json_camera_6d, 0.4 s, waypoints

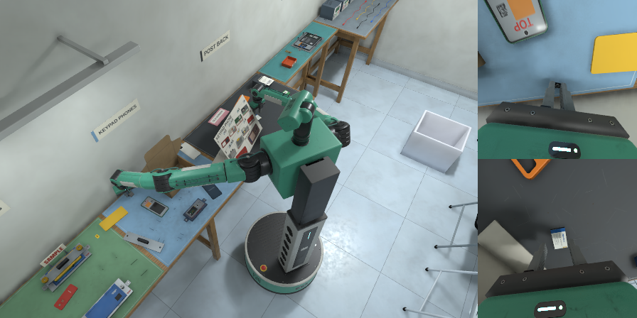R 131 -330 2241, 2 61 79, 75 -53 39, 45. L -659 211 1860, -5 53 85, -84 44 -33, 11. Base. Camera 1622, -2 -61 -79
{"right": {"position": [0.131, -0.330, 2.241], "rotation": [-0.656, -0.587, 0.474, 0.754, -0.528, 0.390], "gripper": 0.045}, "left": {"position": [-0.659, 0.211, 1.860], "rotation": [0.546, 0.727, -0.416, -0.836, 0.442, -0.326], "gripper": 0.011}, "base": [0.000, 0.000, 0.000]}

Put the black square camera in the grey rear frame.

{"right": {"position": [0.131, -0.330, 2.240], "rotation": [-0.656, -0.588, 0.473, 0.754, -0.528, 0.391], "gripper": 0.045}, "left": {"position": [-0.608, 0.228, 1.779], "rotation": [0.402, 0.793, -0.459, -0.915, 0.330, -0.232], "gripper": 0.010}, "base": [0.000, 0.000, 0.000]}
